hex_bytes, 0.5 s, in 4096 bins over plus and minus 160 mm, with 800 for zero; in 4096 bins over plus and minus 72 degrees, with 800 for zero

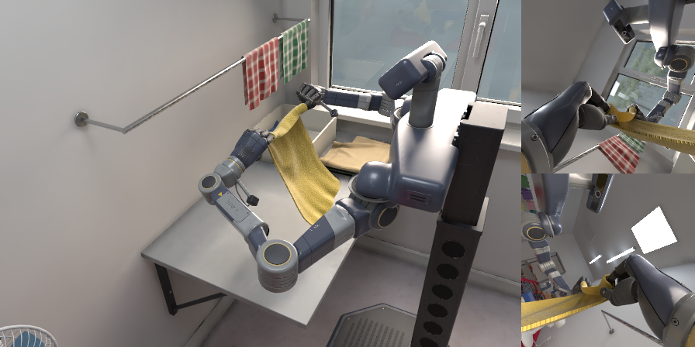R 92 602 1256, -60 18 -78, 35 -82 -45, 0, tips 16 39 124, 17 54 125, 6 45 63, -10 43 56, -22 42 51. L -16 601 1073, 39 17 90, -56 82 9, 0, tips 17 -38 126, 16 -53 126, 7 -45 63, -10 -43 56, -22 -42 51. Base. Camera 1808, -4 56 83, 100 7 0

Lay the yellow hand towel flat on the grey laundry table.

88282B7F67F57855BAFFF8008008008008008008008008008008008008008008008897D87F7800788A3EFFF800800800800800800800800800800800800800800800800800800
